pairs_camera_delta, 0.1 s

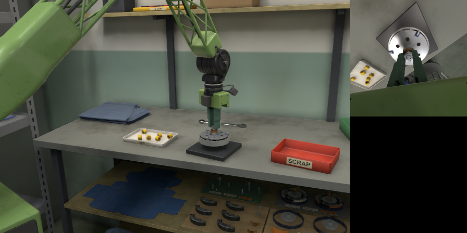R 141 43 1271, 4 95 29, 57 22 -79, 19. Base. Camera 511, -4 -95 -30

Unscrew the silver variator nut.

position x=+0 y=-1 z=+0 rotation rx=+0.0 ry=+0.2 rz=+0.1 grip=+13 | base forward=+0 left=+0 turn_left=+0.0
